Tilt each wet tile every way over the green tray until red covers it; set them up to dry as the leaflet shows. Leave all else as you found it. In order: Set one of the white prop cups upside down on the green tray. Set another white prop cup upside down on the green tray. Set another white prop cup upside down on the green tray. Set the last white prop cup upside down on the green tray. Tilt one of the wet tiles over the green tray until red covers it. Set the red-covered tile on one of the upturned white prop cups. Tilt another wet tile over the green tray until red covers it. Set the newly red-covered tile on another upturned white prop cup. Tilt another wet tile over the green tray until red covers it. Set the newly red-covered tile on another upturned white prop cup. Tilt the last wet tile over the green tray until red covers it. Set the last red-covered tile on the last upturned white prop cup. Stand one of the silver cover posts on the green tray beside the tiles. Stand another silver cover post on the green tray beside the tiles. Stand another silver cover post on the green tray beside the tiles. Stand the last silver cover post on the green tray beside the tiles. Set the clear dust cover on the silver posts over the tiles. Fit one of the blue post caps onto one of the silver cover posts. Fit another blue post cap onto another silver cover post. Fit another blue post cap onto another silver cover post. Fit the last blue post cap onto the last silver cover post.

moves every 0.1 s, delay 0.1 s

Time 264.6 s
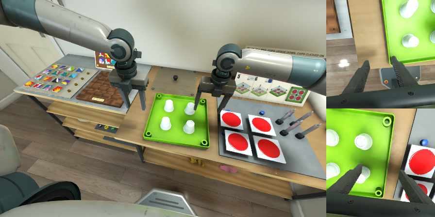C550 R551620347500600500597500478099e625552306 L468608342500600500598500481060e390508330

R500499499500500500517
R503494499
R507486499
R521486498
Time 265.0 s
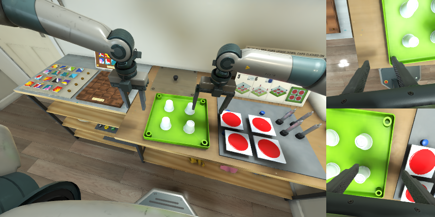C550 R551620347500600500598500478116e625552306 L468608342500600500598500481060e390508330

R538495497500501500500
R555507497500502500500
R565515497
R566520497500502500500
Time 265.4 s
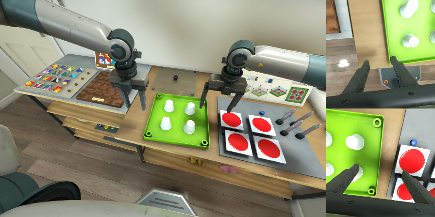C550 R562618347500600500597500477116e633551299 L468608342500600500598500481060e390508330

R563521497
R550521498e522509471
R534521498e513507482
R518516499
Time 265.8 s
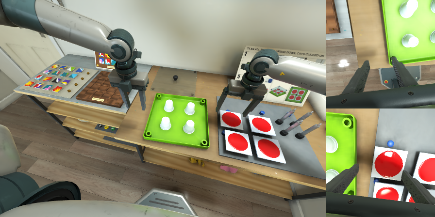C550 R583625346500600500597500475116e643556286 L468608342500600500598500481060e390508331

R508509499
hold
R500500499500501500500
hold
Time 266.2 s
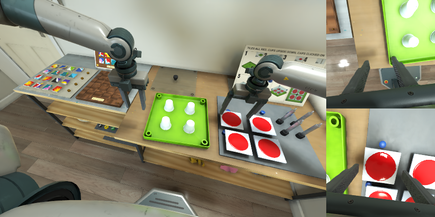C550 R588629346500600500597500475116e645556283 L468607342500600500598500481060e390508330

hold
R499507499 L496489499
R499515499501500500500 L491479499
R499522499 L475471498
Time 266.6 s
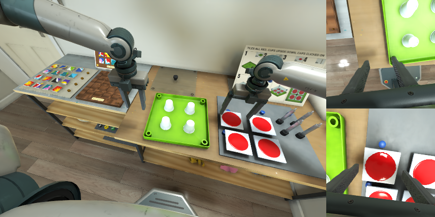C550 R588629346500600500597500474116e645556283 L468607342500600500598500481060e389507330

R499524499 L458469497e458498470
R499520499 L442469496e444503459
R499515499 L434471496e441510454
R499508499 L431473496e441522453
